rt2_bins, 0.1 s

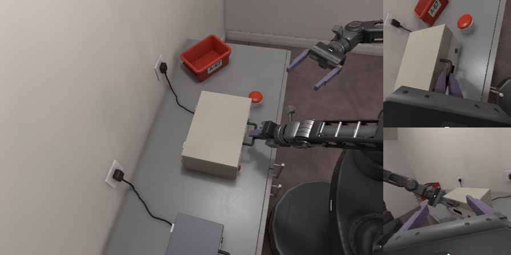R 369 -302 1083, 53 84 -12, 84 -54 -8, 110. L 486 -104 945, 60 -23 -77, -80 -6 -60, 10. Camera 454 381 1865, 26 -42 -87, -94 -33 -12

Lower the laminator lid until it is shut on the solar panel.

0 127 128 128 128 128 128 0 127 128 126 128 129 127 254
